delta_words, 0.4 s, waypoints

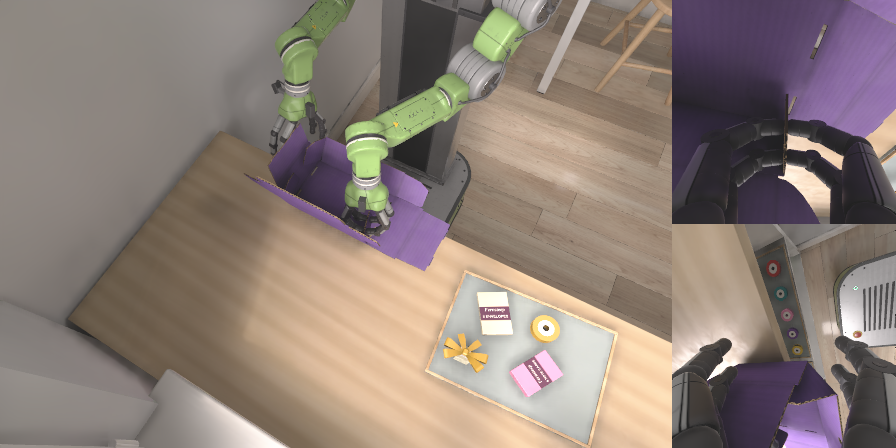R -156 994 712, -10 95 -30, 69 28 67, 116, tips 19 -66 147, 18 65 147, -18 65 147, -18 -66 147. L 10 1008 474, -1 96 -28, 97 -6 -25, 0, tips 18 8 130, 18 -6 130, -18 -6 130, -18 8 130. Base. Camera 1055, -6 90 43, 100 6 0

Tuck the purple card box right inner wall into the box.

R right 14 up 6 near 9 tipaway 0 close 1t500499500i500500500m500500500r500500499 L right 7 down 19 away 13 tipnear 14 tipleft 8t501487490i500523482m500523480r500476482 B500500500
